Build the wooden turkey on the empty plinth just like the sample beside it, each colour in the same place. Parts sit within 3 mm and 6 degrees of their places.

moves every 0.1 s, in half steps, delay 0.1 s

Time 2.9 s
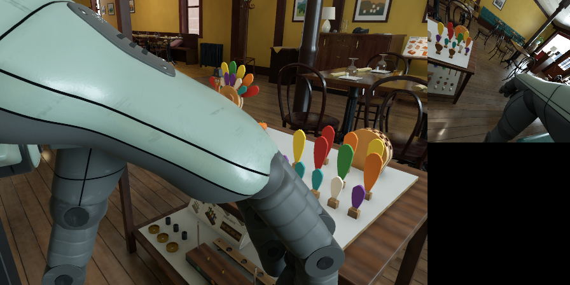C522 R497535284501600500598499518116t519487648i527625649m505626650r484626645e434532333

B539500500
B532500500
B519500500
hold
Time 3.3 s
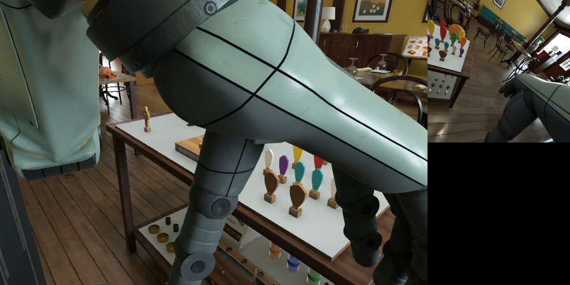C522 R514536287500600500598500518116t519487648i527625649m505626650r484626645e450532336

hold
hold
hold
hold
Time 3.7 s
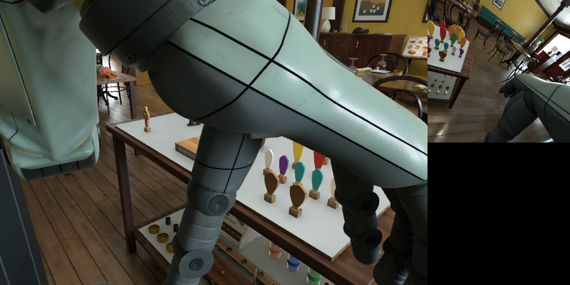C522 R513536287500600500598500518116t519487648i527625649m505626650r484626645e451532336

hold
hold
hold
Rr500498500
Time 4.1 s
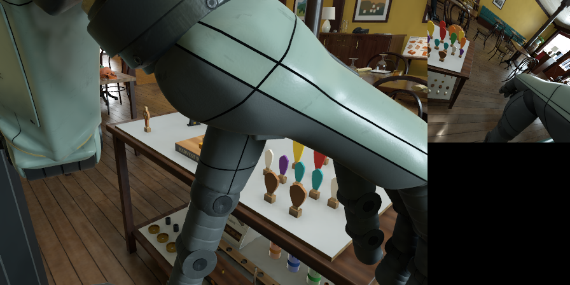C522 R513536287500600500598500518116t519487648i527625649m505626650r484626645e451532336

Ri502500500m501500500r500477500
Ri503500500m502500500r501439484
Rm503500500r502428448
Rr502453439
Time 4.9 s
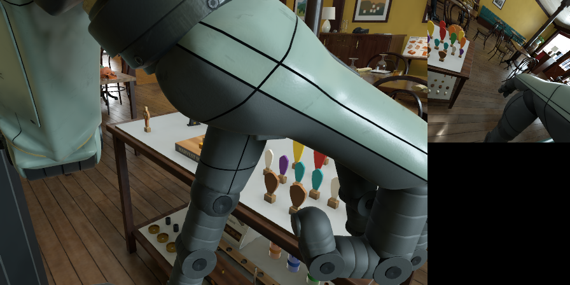C522 R514536287500600500598500518116t519487647i530625649m508626650r487547582e451532336

R505502515t500505501i500492501m500495500
R511504533t500508501i500490500m500492500
R521508560500498500500t500510501i501490500m500490500
R528512584500496500500t500510501i501490500m500489500
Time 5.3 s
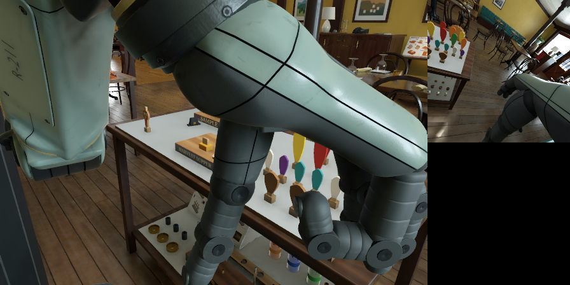C522 R515536292500600500598500518106t519492648i530615650m508619650r487548580e452533338

R532514595500496500500i500490500m500489500
R535514600500496500500t500504499i500490500m500489500
R535514600t500503498i500490500m500490500
R533514600502496500500t500506499i500495500m500490500
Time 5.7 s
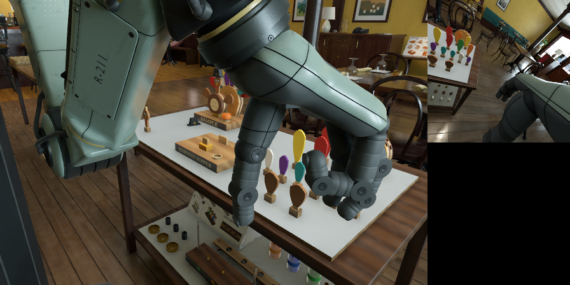C522 R523540314500600499598500521082t520502649i531602650m508605650r487548580e453539350

R531516599t500509499i500495500m500495500
R533516602502496498500t500510500m500496500
R531514601t500503500
R527514598500496500500t500514499i499492499m500491498r500501497
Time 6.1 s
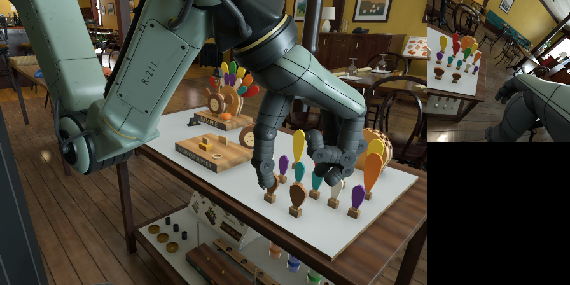C522 R530543337500600500597500523065t520513649i531596650m508597650r487548580e453543363

R525514602500496500500t500502500i500500499m500499500r499500500
R522514605502496498500t500504500i500499500m500499500
R518514602502496498500t500497501i500504501m500504501r500500501
R514514602t500499500
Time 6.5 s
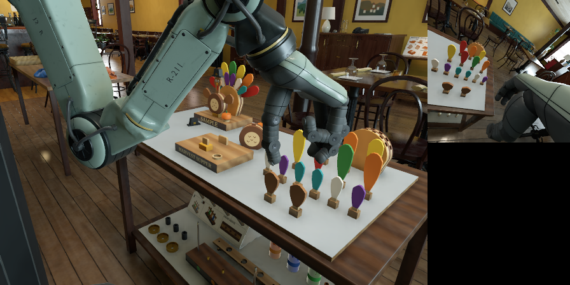C522 R536546360500600500597500526057t520518649i531593650m508594649r486548580e451547374

R514514603500496498500i500502500
R515516606
R516514604502496500500
R514514602502496500500
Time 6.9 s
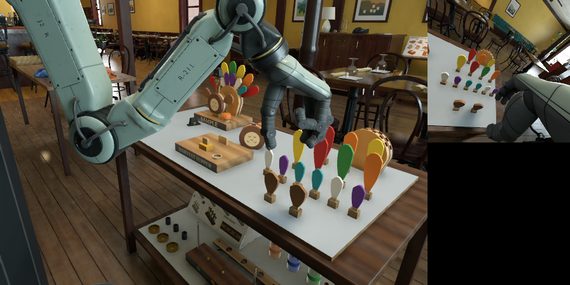C522 R539550383500600499596500528060t520517649i530596650m508596650r487549579e448548383

R514514602500496498500
R515514606500496498500
R516514604502496498500
R516514602502496500500
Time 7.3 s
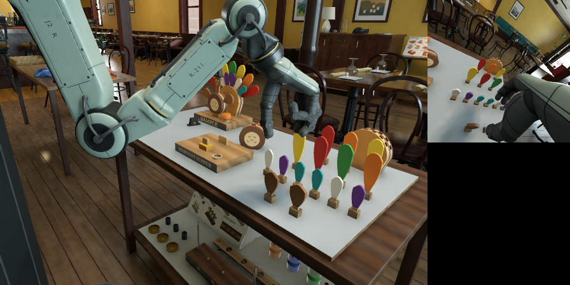C522 R542553406500600499595500531060t520517649i530596650m508596650r487549579e448549390

R516516604502496500500
R515514606502496498500
R514514603
R514514602500496498500
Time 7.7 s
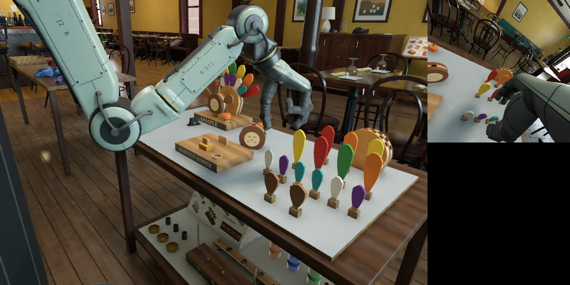C522 R546556430500600499594501533060t520517649i530596650m508596650r487549579e450548396

R516514602
R516516604502496498500
R516516604502496498500
R514518602
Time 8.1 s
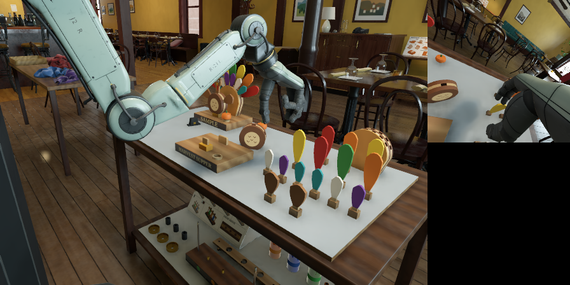C522 R549560453500600499593500536060t520517649i530596650m508596650r487549579e455545405

R512518601502496500500
R512518603
R508518604502496498500
R502518603
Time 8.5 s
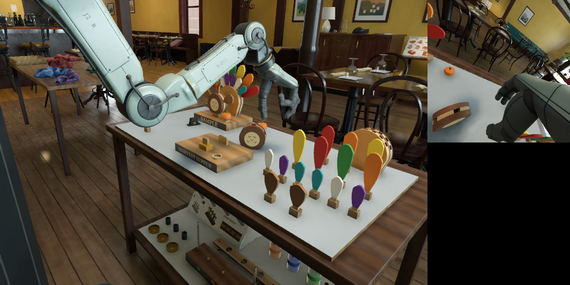C522 R552564476499600499592501538060t520517649i530596650m508596650r487549579e460541415

R500518602500496498500
R500520602
R500524602502498498500
R498528600502496500500
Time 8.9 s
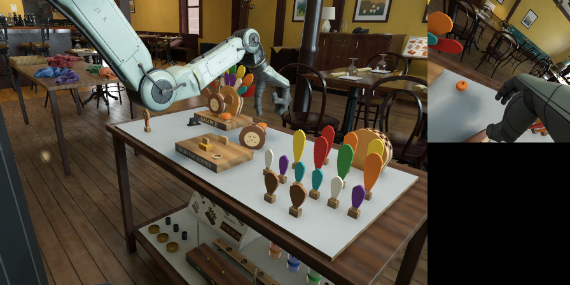C522 R551569500500600499591501541060t520517649i530596650m508596650r487549579e464535427

R496530600
R496532600502498498500
R499530590502498498500
R499526580502498498500
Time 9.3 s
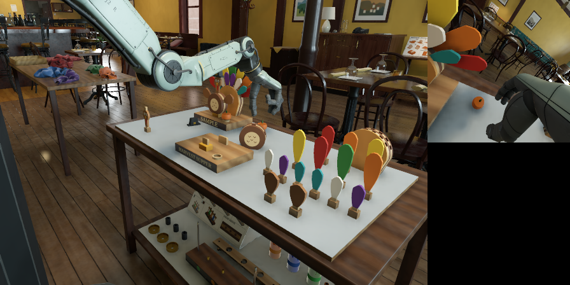C522 R550576522500600499590501543060t520517649i530596650m508596650r487549579e468526440

R500520564502498498500
R501516543502498498500
R503508521
R503502505
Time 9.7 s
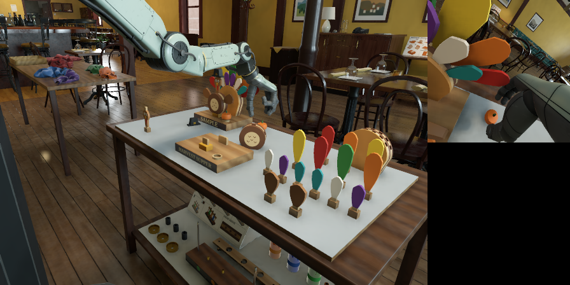C522 R550580535500600499590500544060t520517649i530596650m508596650r487549579e471516451

hold
hold
hold
hold
R505504497
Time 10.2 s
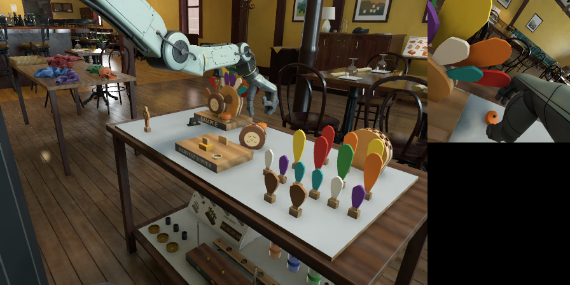C522 R550580535500600500590500544060t520517649i530596650m508596650r487549579e471515451

R510510494
R512522490
R513532488500500502500
R508540492
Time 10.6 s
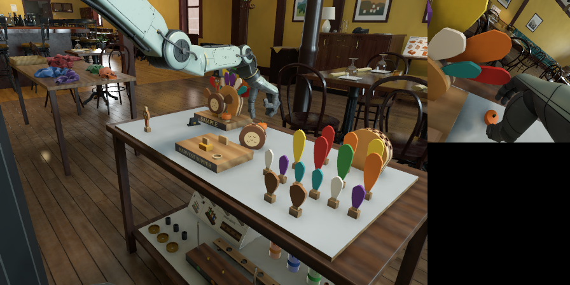C522 R552583534500600500590500544060t520517649i530596650m508596650r487549579e472514451

R503542497
R500534500
R500520500
R500508500
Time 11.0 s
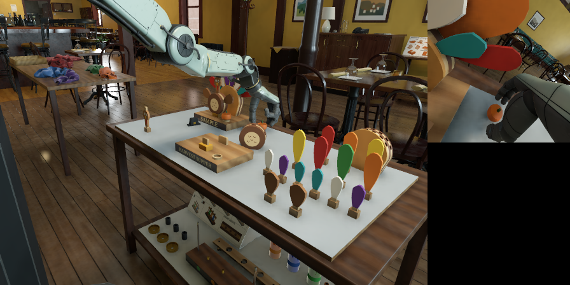C522 R553592533499600500590501544060t520517649i530596650m508596650r487549579e474511452

hold
hold
Rt500502500i500498500m500498500
Rt500505500i500495500m500495500
Rt500505500m500495500
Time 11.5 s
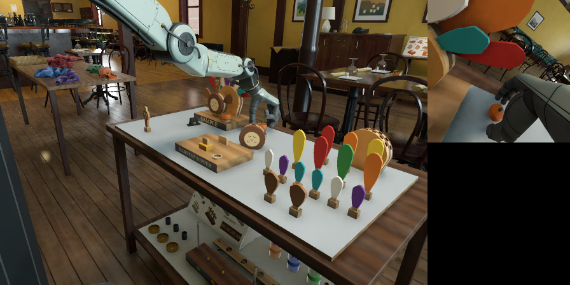C522 R553593533499600500590501544060t520517649i530595650m508595650r487549579e475511453

Rt500504500i500495500m500495500
Rt500504500i500495500m500495500
Ri500495500m500495500
Rt500504500i500495500m500495500
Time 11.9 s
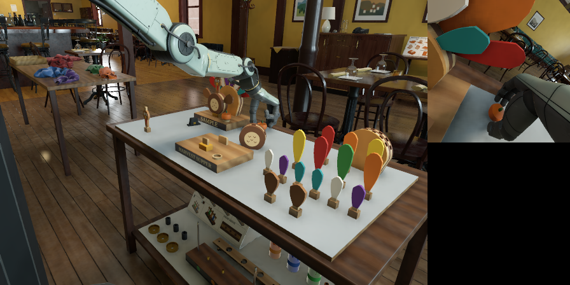C522 R553593533499600500590501544047t520523649i530589650m508589650r487549579e475511453

Rt500504500i500495500m500495500
Rt500504500i500495500m500495500
Rt500504500i500495500m500495500
Rt500499500i500495500m500500499
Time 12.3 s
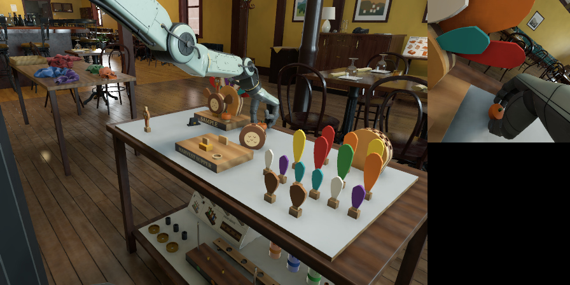C522 R553593533499600500590501544037t520526649i530583650m508583650r487549579e475511453

Rt500504499i500499499m500498499
Rt500510498i500498499m500496499r500500497
Rm500496499r500500496
R500498500i499497500
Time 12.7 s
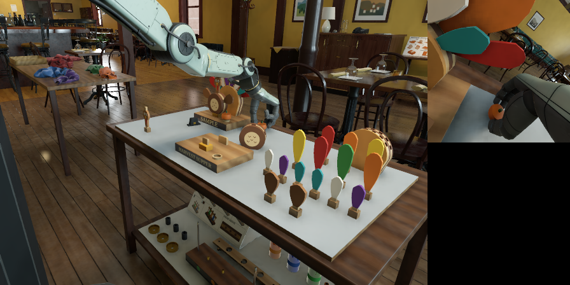C522 R553593533499600500590501544036t520527649i531581650m508582650r487549579e475511453

R500492500i499496499m500495498r500500497
R500480500t501509499r500500497
R500460500m500495499r500500497
R500440500r500501497
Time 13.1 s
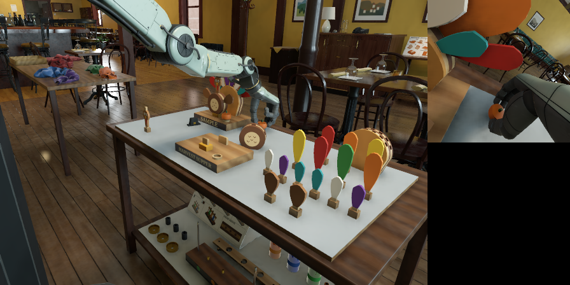C522 R553591533500600500590501544035t520528649i530581650m508581649r487549574e474512452

R500430500t501510498r500501497
R500430500t501511498i500495499m500494498r500501497
R500448500t501512497r500501497
R500470500t501513497i499494499m500493498
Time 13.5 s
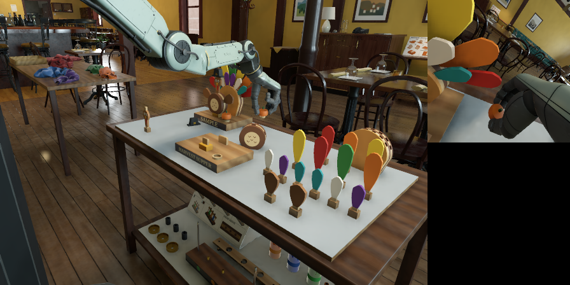C522 R553576533500600500590500544034t520528649i531581650m508581650r487550570e472515450

R500486500r500501498
R500496500r500501499
hold
hold
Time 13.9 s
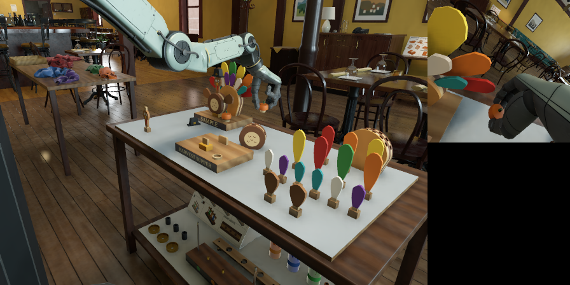C522 R553572533499600500590500544034t520528649i530581650m509581650r487551567e472515450

R500494500
R500480500e500482500
R500466500e500466500
R500458500e500460500
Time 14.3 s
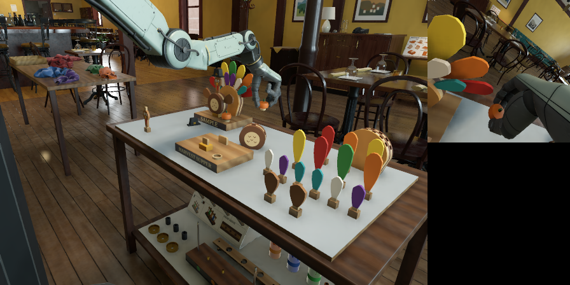C522 R553569533500600500590500544034t520528649i530581650m509581650r487551567e472514450

R498462498e498462500
R500474500e498468500
Re498484500
R500500500
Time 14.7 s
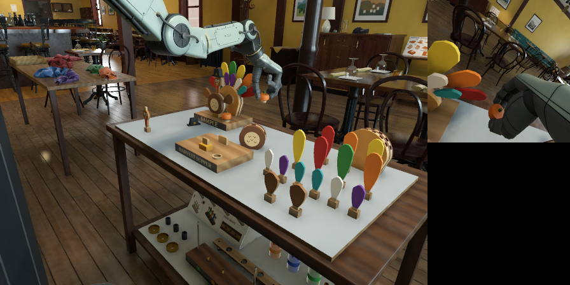C522 R553562533500600500590500544034t520528649i530581650m509581650r487551567e472505450

hold
hold
R491500484500498500500
R483502467500496500500
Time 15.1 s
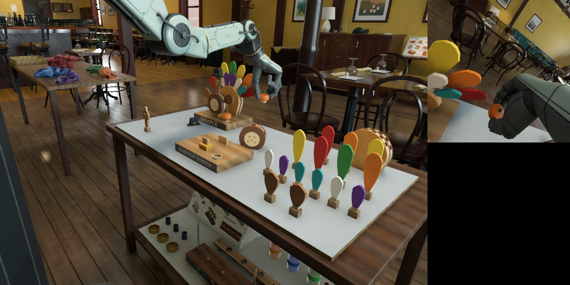C522 R552562533500600500590500544034t520528649i530581650m509581650r487551567e472505450

R472504451500496500500
R464504439500494500500
R459508427500494500500
R455510418500494500500
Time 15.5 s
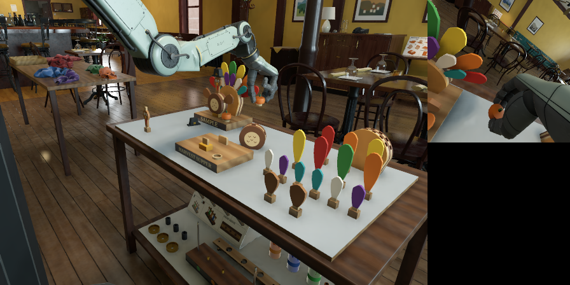C522 R546563521500600500588500548034t520528649i530581650m509581650r487551567e466517440

R450510411500492502500
R449512407498490502500
R447514404498490502500
R447516404500492502500
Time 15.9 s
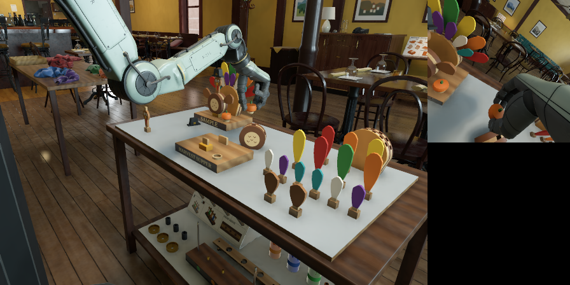C522 R535565501501600500585499553034t520528649i530581650m509581650r487551567e455530424

R447518404498492502500
R447522406498492502500
R447524406500492502500
R447526406500490502500m499492497
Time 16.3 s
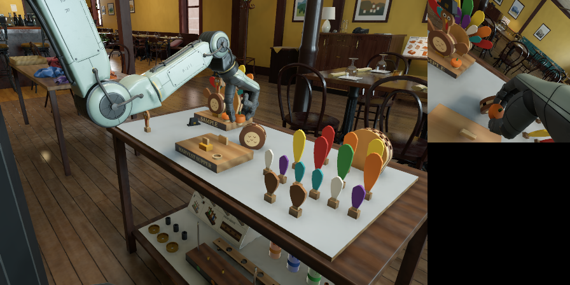C522 R523570480501600500581499559034t520528649i530581650m509581650r487551567e441539407

R449528407498490502500
R449528407498492502500
R451530415498492502500
R462532432
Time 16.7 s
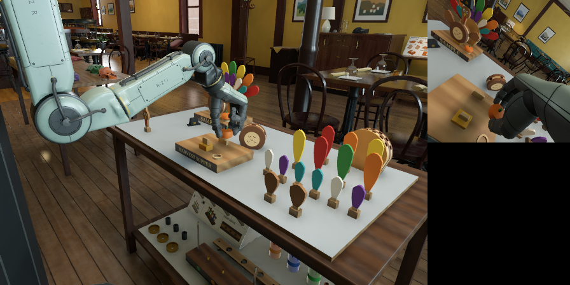C522 R511575460500600500577500564034t520528649i530581650m508581650r487551567e424542392

R474532451500496502500
R487526477
R495516493
R500506500498500500500
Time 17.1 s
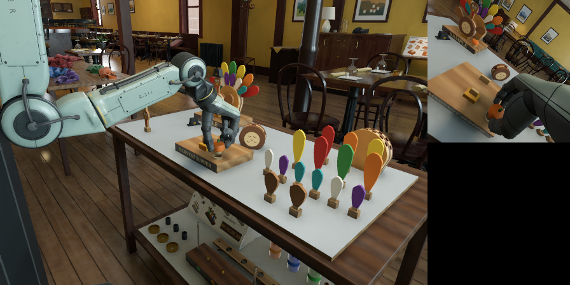C522 R506581451499600500575500566034t520528649i530581650m508581650r487551567e414542385

R500502500
R500500500
hold
hold
R499504504498500500500
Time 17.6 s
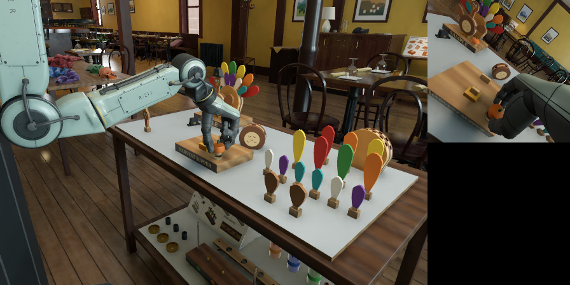C522 R506582451500600500575500566034t520528649i530581650m508581650r487551567e414542385

R497506505497500497500
R497508503
R498510500
R500510500
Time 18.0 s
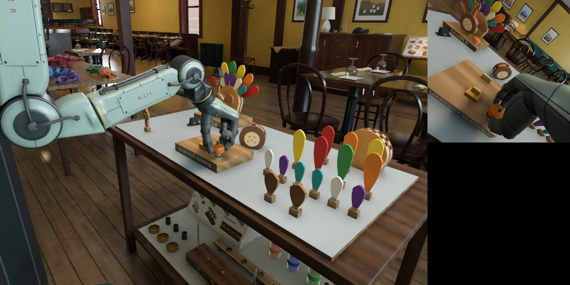C522 R506584451501600498575501566034t520528649i530581650m508581650r487551567e414542385

R500510500
R500508500
R500506500
hold
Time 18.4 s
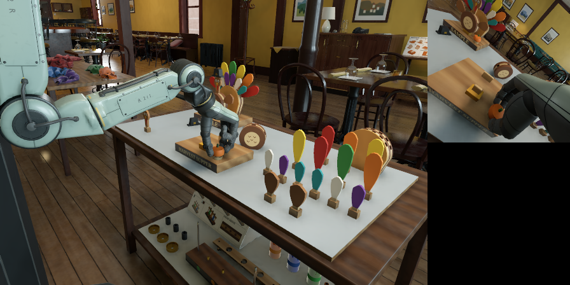C522 R506585451501600498575500566034t520528649i530581650m508581650r487551567e413542385

hold
Rt500508499i500497500m500496499
R500502500t500501500i500499500m500499500
Rt500499500i500501500m500501500
hold
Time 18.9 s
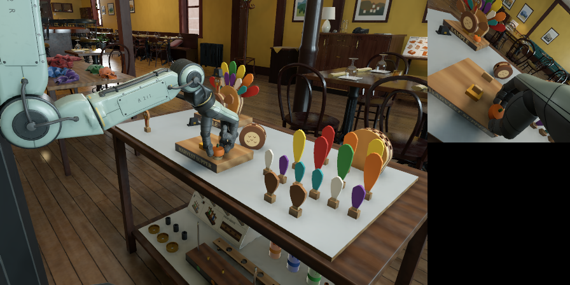C522 R506585451501600498575500566036t520527649i531581650m508581650r487551567e413542385

Rt500499500i500501500m500501500
Ri500501500m500501500
Rt500496500i500504500m500504500
R500498500t500492500i500509500m500509500r500498505
R500492500t500491500i500512500m500511500r500499506
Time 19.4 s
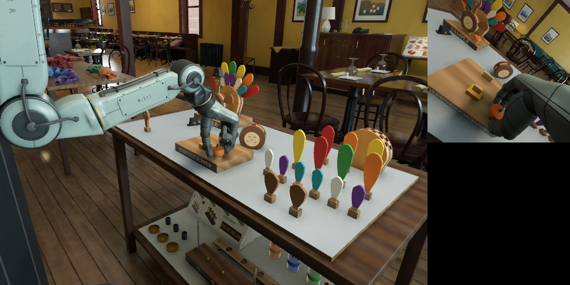C522 R506586451501600498575501566040t520525649i531583650m508584650r487551567e413542385

R500482500m500509500r500499508
R500466500t500498500r500499507
R500450500r500499505
R500440500i500501500r500499503
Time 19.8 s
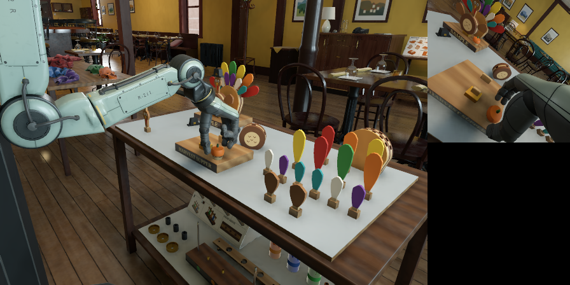C522 R506581451501600498575500566060t520516649i531595650m508595650r487549576e414542385

R500438500
R502450500r500500501
R500466500
R500484500
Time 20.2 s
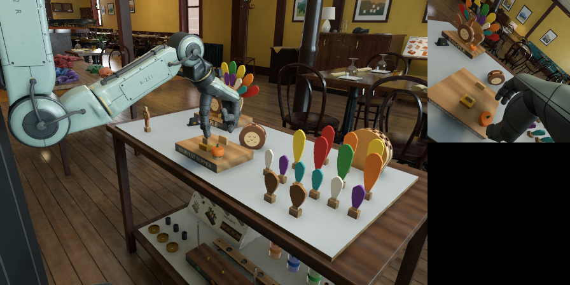C522 R506569451501600498575500566060t520516649i531596650m508596650r487548579e417542387

hold
hold
B500500499
B503500491
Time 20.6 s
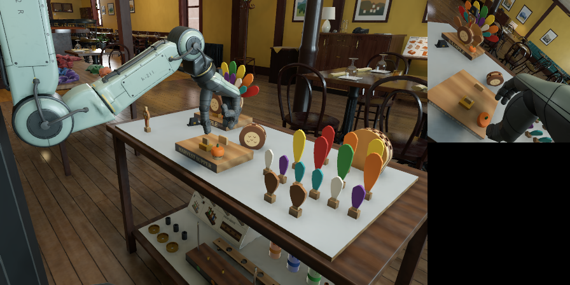C522 R506567451501600498575501566060t520516649i531596650m508596650r487549580e418542387

B508500477
R502500498 B512500463
B515499454
B516499451
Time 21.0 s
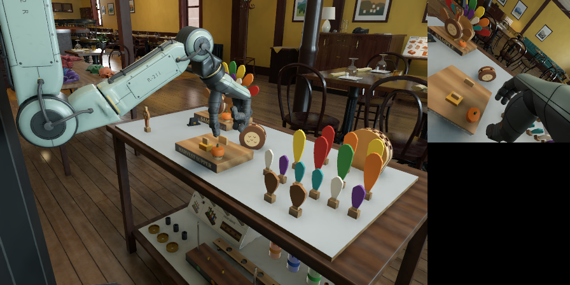C522 R514567443501600498580501560060t520516649i531596650m508596650r487549580e421542387

B515499456
B511500467
B506500481
hold
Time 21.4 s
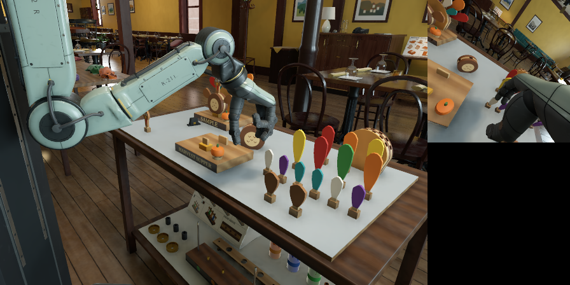C522 R527567429500600498587501550060t520516649i531596650m508596650r487549580e427542385

R498498502
hold
hold
hold
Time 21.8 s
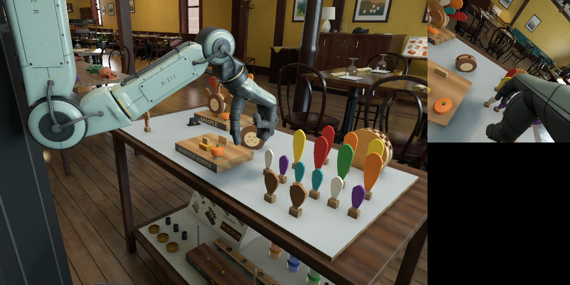C522 R526567429501600498587501549060t520516649i531596650m508596650r487549580e428542385

R503500513500494500500t500503500i500497500m500497500
R505502532500488500500t500504500i500498500m500498500
R509504559500480500500t500501500
R515506581502472500500t500502500i500499500m500499500
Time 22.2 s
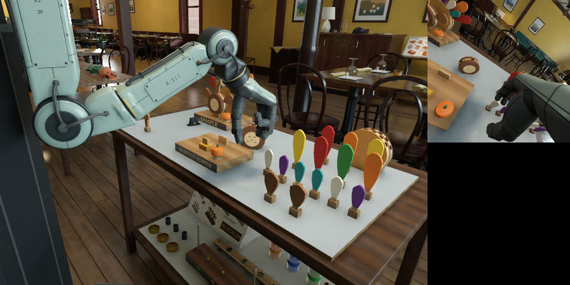C522 R527567434501600498584501555056t520519649i531594650m508594650r487549580e430542386

R517506592502466500500t500501500
R518504596502464500500
R517504600502464500500
R517506600502464500500
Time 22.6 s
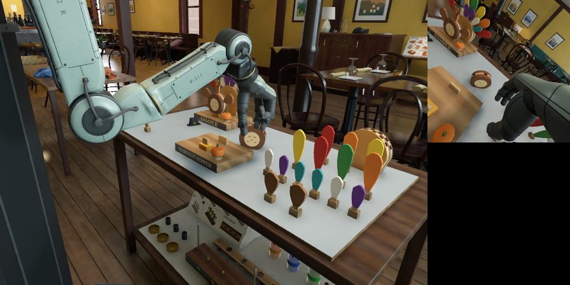C522 R531568455501600498567501574054t520520649i531593650m508593650r487549580e442542391

R517506598502464500500
R518506596504464501500
R518504594504466501500
R515504587502468500500
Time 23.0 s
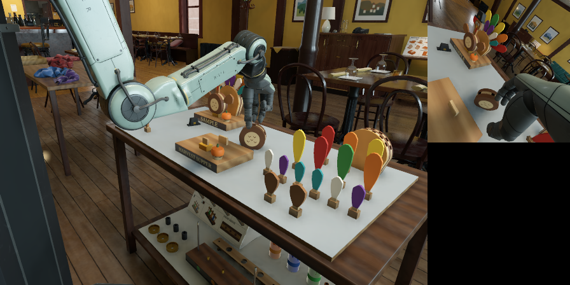C522 R535570477500600499544501590054t520520649i531593650m508593650r487549580e456538402

R512504566502476500500
R507502541504486501500
R504500517502494498500
hold
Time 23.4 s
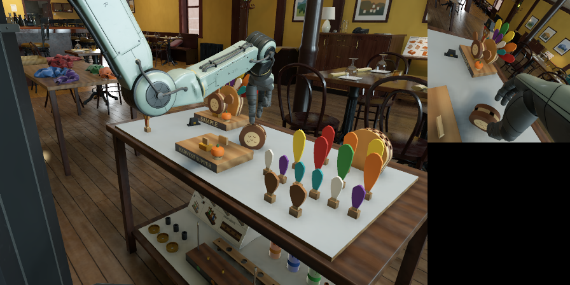C522 R537571490500600499529501596054t520520649i531593650m508593650r487549580e465533410

R498498498502500500500
hold
R500500500
R502502500
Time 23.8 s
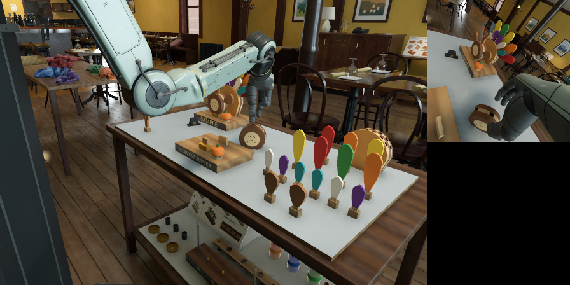C522 R537570490500600500529500596054t520520649i531593650m508593650r487549580e465533410

R502506500
R500514500
R500526500500498500500
R502536500
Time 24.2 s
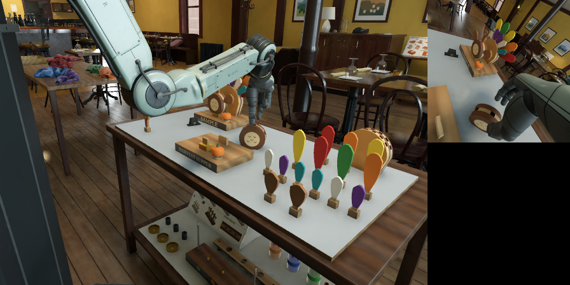C522 R537573490500600500529500596054t520520649i531593650m508593650r487549580e465533410

R500542498
R500540498
R500530500
R500518500
